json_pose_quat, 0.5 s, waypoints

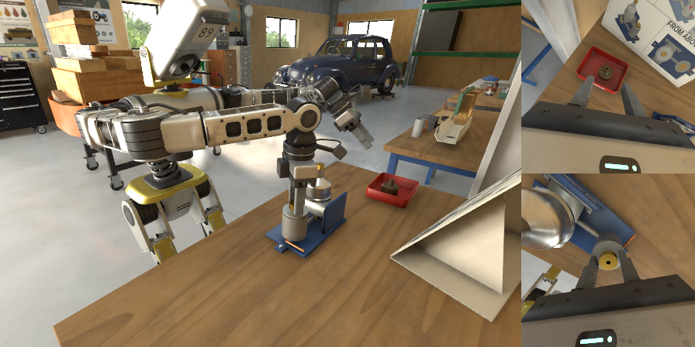R 513 3 983, 0 0 -100, 77 -64 0, 37. L 527 363 1047, 68 20 -71, 29 -96 0, 50. Base. Camera 806 -445 1317, -60 67 -43, 74 67 0
{"right": {"position": [0.513, 0.003, 0.983], "rotation": [0.001, -0.906, -0.423, 0.001], "gripper": 0.037}, "left": {"position": [0.527, 0.363, 1.047], "rotation": [0.054, -0.914, -0.135, -0.378], "gripper": 0.050}, "base": [0.000, 0.000, 0.000]}

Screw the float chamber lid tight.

{"right": {"rotation": [0.000, -0.513, -0.859, 0.001]}, "base": [0.000, 0.000, -0.001]}
